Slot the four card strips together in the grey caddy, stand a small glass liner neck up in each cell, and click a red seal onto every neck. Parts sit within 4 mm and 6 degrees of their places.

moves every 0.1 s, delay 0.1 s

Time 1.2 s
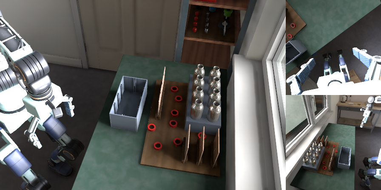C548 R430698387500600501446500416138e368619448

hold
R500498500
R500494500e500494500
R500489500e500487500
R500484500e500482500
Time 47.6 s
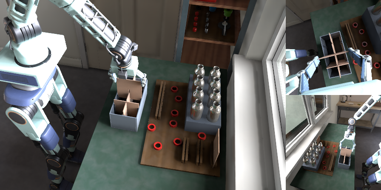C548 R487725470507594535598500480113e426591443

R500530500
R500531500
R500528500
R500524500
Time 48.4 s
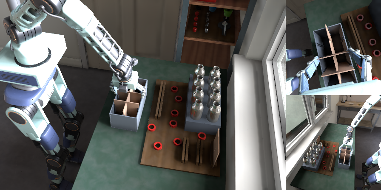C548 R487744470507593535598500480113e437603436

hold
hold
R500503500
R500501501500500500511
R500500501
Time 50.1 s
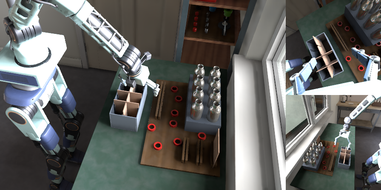C548 R504725459518592535588501452131e431597438

R537496475502518498500
R537498474503518498500
R536499474502518497500
R536500474501518497500
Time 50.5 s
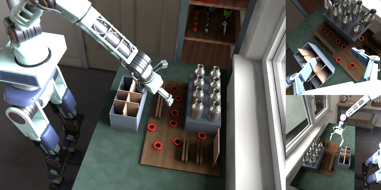C548 R520723447529590532572502430131e436602436

R536501475501518497500
R537502474501519497500
R537503474501518497500
R537503474501518496500
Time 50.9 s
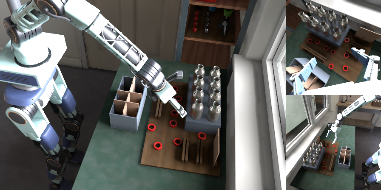C548 R536724436540588524550501413131e443608436

R536503474501518496500
R536502474501518496500
R536502475500518496500
R537503474500519497500
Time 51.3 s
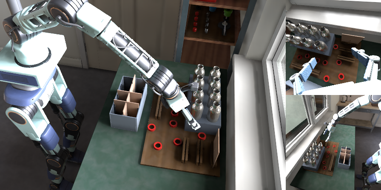C548 R553725424549586514524502403131e451616438

R537504474500518497500
R536506474499518496500
R534509476499517496500
R529513480499514497500
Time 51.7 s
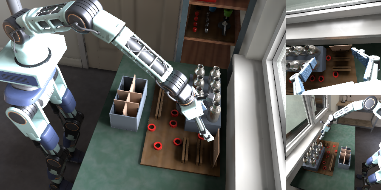C548 R568728412555584500497502400131e461628443

R521516485499511498500
R512514491499507498500
R505511496
R502508498
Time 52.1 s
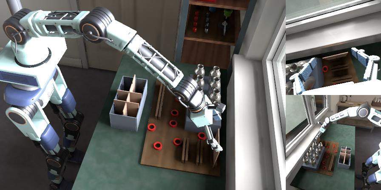C548 R576734407556582492483502401131e466637446

R500505499
R500502500
R500500500500501500500
hold
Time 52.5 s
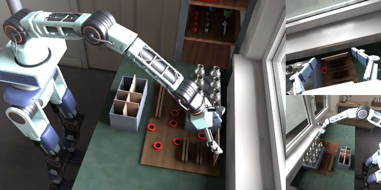C548 R576736406556582491483501401131e466638446

hold
hold
R499506500
R499512499
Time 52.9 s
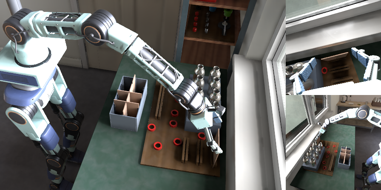C548 R577736406556582491482501402131e466638446

R499516499
R500516500
R500512500
R500508500
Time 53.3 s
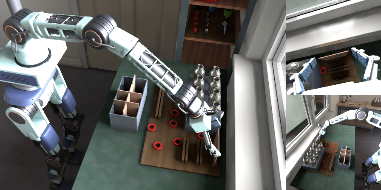C548 R576742406556582491482501402131e467643445

hold
hold
R500500500500500500475
R500500500
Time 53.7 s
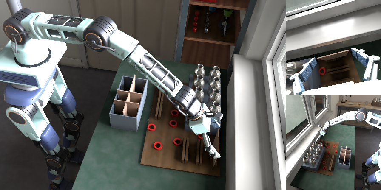C548 R576744406556582491482501402131e467643445

hold
hold
hold
hold
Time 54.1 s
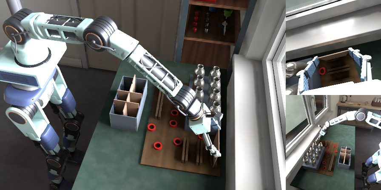C548 R576744406556582491482501402113e467643445

R500500500500500500492
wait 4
R500491500
R500480500
R500467500
R500458501
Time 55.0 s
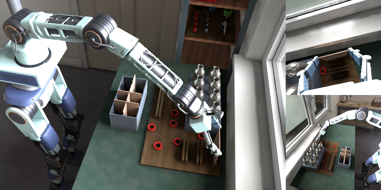C548 R576738406556582491482501402113e466638446

R496452503500498500500
R491451507500496500500e487463507
R482456515500491501500
R473464525500486501500
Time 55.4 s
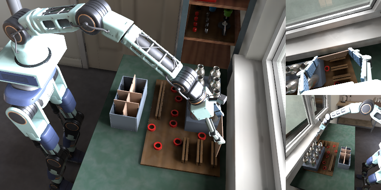C548 R574717409557582493487501401113e460621448

R467472530500483500500
R464480532500481500500
R463487533500481501500
R463491534500481501500
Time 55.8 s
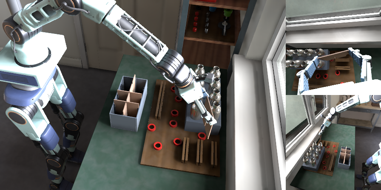C548 R561706420558582505509500400113e449608445

R464494534500481501500
R463496534500480500500
R463498533500480500500
R463498533500480501500
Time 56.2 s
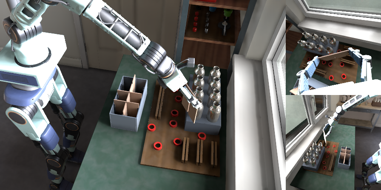C548 R543702437553582522540498409113e433597441

R463499533500480501500
R463500533500481500500
R463501533501481500500
R463500533501481500500
